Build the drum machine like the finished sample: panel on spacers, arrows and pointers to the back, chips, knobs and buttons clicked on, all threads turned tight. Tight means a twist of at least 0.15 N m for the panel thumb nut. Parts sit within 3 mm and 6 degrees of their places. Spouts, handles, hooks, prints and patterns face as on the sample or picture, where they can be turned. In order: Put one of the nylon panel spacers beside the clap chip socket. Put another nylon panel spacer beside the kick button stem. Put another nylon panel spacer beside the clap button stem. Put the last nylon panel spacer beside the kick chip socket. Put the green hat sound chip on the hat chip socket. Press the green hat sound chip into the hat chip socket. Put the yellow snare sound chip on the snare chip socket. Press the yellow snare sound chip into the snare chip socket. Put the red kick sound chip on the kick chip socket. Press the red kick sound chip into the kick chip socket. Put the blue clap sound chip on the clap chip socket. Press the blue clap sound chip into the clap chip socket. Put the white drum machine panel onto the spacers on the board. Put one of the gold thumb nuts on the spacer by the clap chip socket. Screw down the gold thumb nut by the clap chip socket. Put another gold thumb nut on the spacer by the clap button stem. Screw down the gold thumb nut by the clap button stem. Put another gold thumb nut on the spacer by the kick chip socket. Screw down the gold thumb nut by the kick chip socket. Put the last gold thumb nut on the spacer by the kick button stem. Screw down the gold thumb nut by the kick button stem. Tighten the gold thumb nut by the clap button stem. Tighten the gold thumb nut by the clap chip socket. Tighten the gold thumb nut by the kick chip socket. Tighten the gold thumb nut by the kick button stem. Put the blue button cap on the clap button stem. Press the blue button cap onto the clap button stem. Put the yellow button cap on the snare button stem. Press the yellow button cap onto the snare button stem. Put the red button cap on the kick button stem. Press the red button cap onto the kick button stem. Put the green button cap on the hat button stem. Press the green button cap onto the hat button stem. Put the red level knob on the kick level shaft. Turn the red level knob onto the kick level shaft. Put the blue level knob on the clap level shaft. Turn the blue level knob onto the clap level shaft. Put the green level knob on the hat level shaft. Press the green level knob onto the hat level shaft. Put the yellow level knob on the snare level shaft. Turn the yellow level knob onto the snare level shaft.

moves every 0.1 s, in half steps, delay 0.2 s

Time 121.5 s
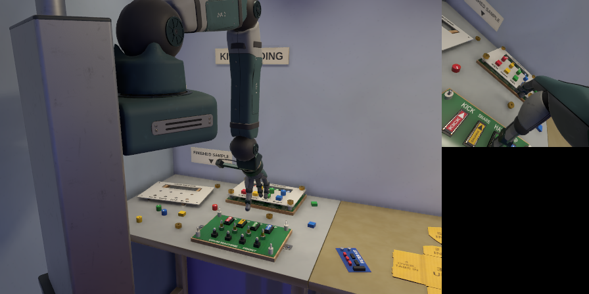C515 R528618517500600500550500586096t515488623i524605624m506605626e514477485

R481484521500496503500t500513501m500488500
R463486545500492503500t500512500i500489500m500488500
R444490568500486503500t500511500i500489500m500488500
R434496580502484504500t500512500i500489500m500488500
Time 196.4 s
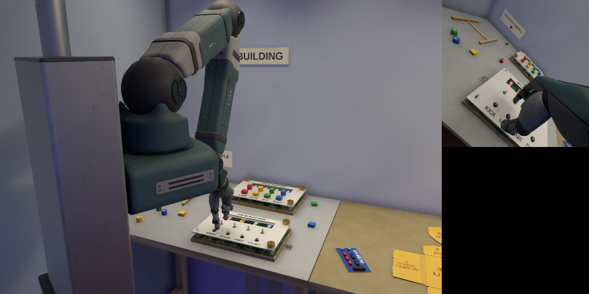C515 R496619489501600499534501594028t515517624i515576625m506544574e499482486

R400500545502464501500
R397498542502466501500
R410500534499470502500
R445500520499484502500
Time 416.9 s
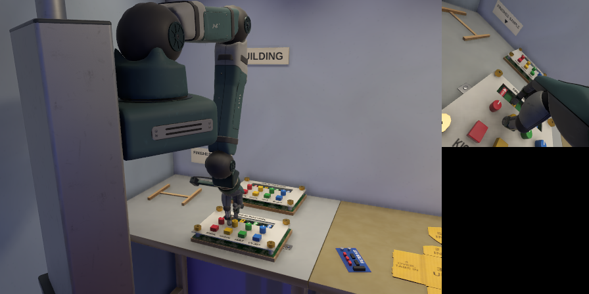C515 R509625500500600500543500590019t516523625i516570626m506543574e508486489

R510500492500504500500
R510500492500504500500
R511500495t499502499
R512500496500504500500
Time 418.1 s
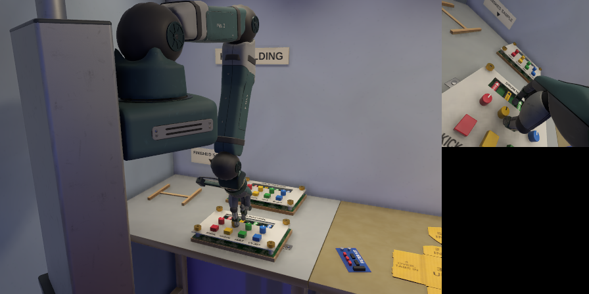C515 R515625498500600500549500587017t514525624i516570626m506543574e513486487

R472500498500492500500t501499500
hold
hold
hold
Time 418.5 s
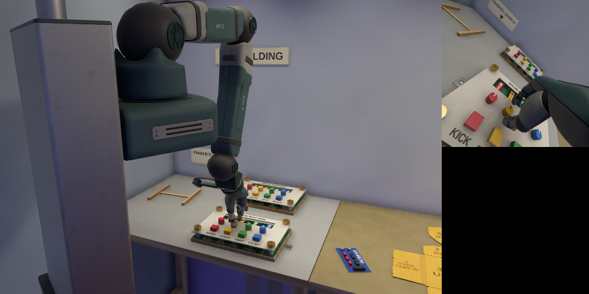C515 R511625497500600500546500589018t515524624i516570626m506543574e510486488

hold
hold
hold
R503500502
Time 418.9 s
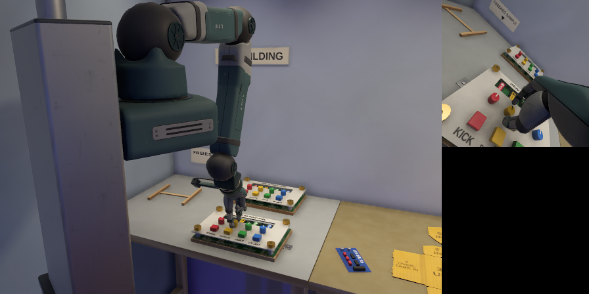C515 R511625497500600500546500589018t515524624i516570626m506543574e510486488

hold
hold
R500500503
R503500507
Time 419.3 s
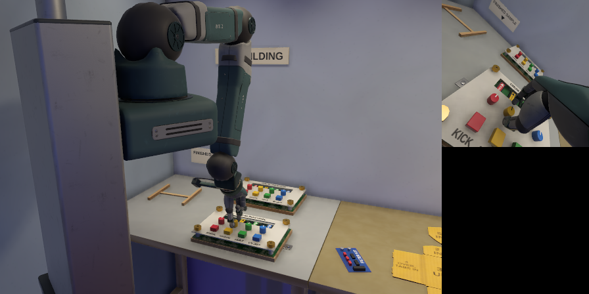C515 R511625497500600500546500589018t515524624i516570626m506543574e511486488

R501498506
R498498503
hold
hold
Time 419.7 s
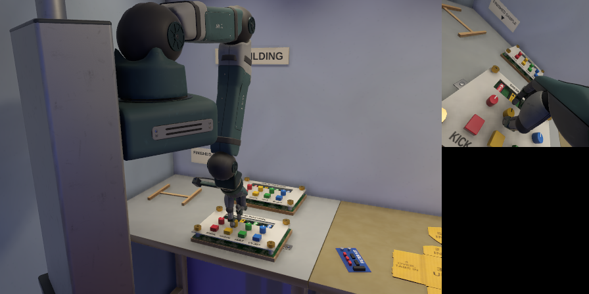C515 R511625498500600500546500589019t515523624i516570626m506543574e510486488

R498500496
R497500493
R497500493
R499500494
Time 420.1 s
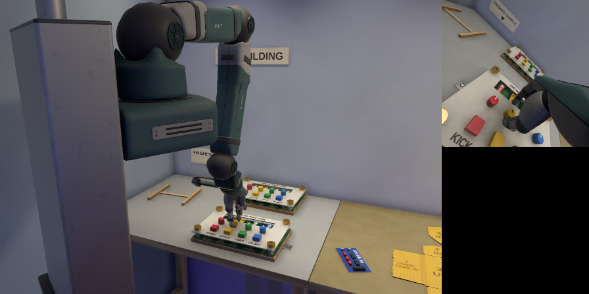C515 R511625498500600500546500589019t515523624i516570626m506543574e510486488

hold
hold
hold
hold
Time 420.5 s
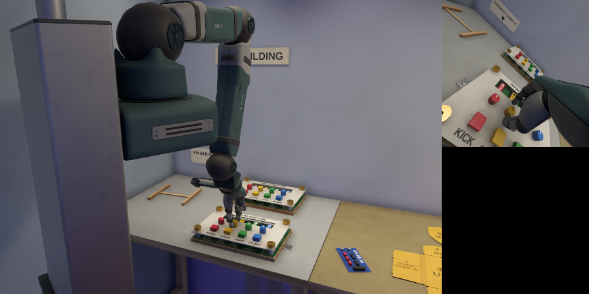C515 R510625497500600500546500589019t515523624i516570626m506543574e510486488

hold
R500486500
R503474502
R512480518
R521494532
R518506527
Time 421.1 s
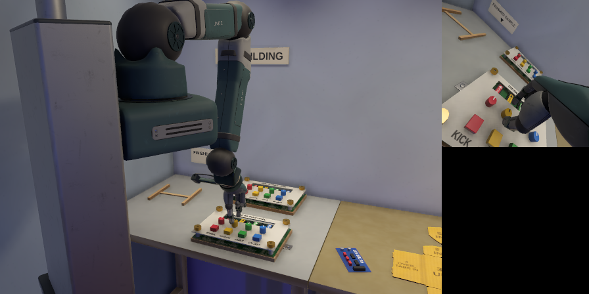C515 R511621498500600500546500589019t515523624i516570626m506543574e510482488

R508512510
R501512498
R501514498
R500514500
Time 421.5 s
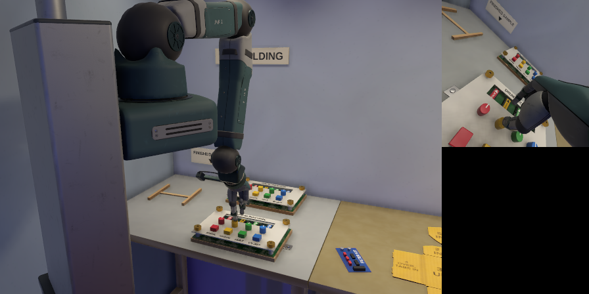C515 R514622502500600499546501589018t515524624i516570626m506543574e510482488

Rt500500501
hold
hold
R501500498t501486501i500512500
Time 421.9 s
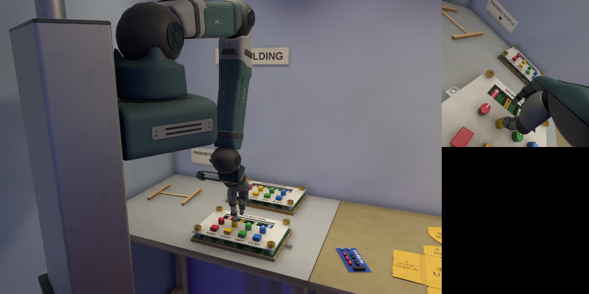C515 R513622502499600499546501589018t515524624i516570626m506543574e510482488

R501482498t501470500i500524500
R504450498503502500500t501457495i500531498
R509422491503504500500t500474497i500524498
R522416476501508498500t500491498
R538422463500514500500
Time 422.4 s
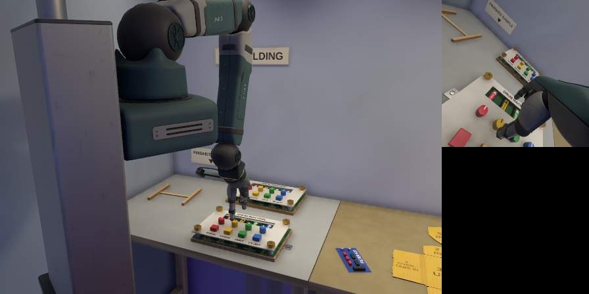C515 R514615502500600500547500588066t516489623i515598625m506543574e510472486

R548430456500520500500
R553436449500522500500
R554438448500522500500
R555436446498522499500
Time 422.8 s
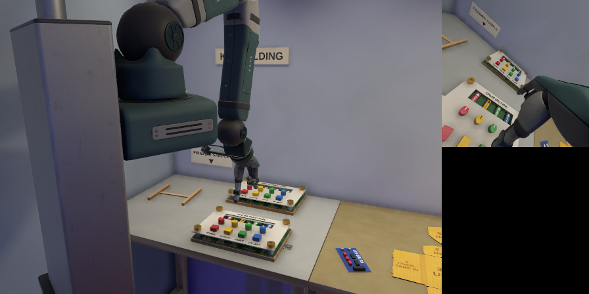C515 R523596492500600501559500581072t516487623i516604624m506543574e516456475

R554438448498522499500
R551444452500520500500
R538458463500516500500
R526474477498510499500
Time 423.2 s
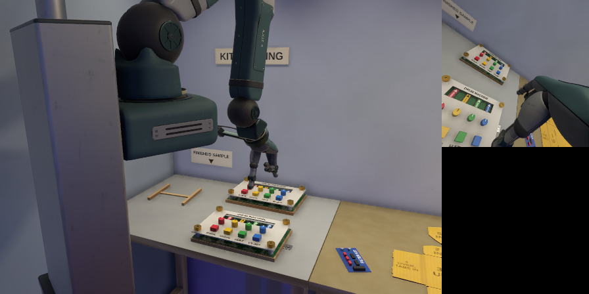C515 R533584483500600501570499572072t516487623i516604624m506543574e519442461

R514488488
hold
hold
hold
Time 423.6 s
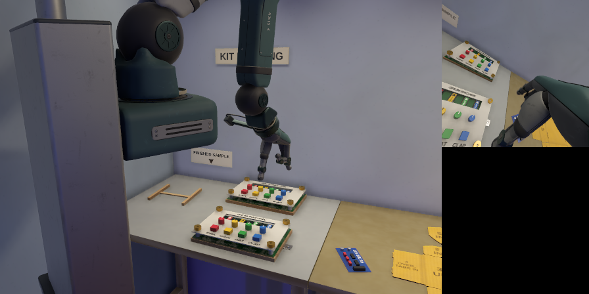C515 R538579479500600500574500567072t516487623i516604624m506543574e519439456

hold
hold
hold
hold
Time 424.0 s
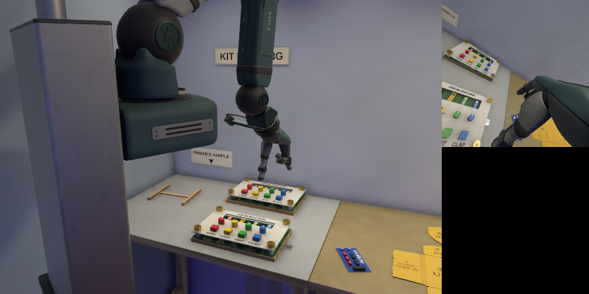C515 R538579479500600500574500568072t516487623i516604624m506543574e519439456

hold
hold
hold
hold
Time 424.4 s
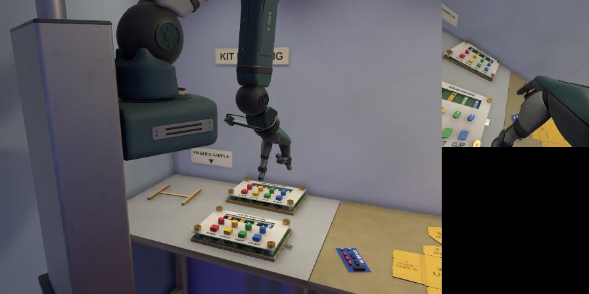C515 R538580479500600500574500568072t516487623i516604624m506543574e519439456

done
